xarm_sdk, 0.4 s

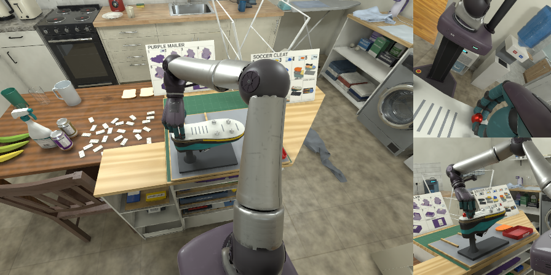R 494 73 230, 1 1 -100, -94 34 -1, 9, tips 15 32 124, 24 57 125, 6 55 125, -10 43 55, -22 42 51. Base. Camera 18 130 754, 62 -21 -76, -31 -95 0
arm.set_servo_cartesian([493.5, 73.1, 229.8, -179.7, 0.4, -109.9])
arm.set_gripper_position(81)
arm.move_thumb(14.7, 31.8, 124.3)
arm.move_index(23.9, 57.3, 125.4)
arm.move_middle(6.5, 54.6, 124.9)
arm.move_ring(-9.9, 42.6, 55.5)
arm.move_little(-21.8, 41.5, 50.9)
base.move(0.0, 0.0, 0.0)

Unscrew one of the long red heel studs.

arm.set_servo_cartesian([493.6, 71.4, 231.1, -180.2, 0.2, -112.7])
arm.set_gripper_position(88)
arm.move_thumb(14.7, 29.7, 124.3)
arm.move_index(24.1, 59.4, 125.4)
arm.move_middle(6.5, 56.7, 124.9)
arm.move_ring(-10.0, 42.9, 55.1)
arm.move_little(-21.4, 41.5, 51.0)
base.move(0.1, -0.2, 0.0)
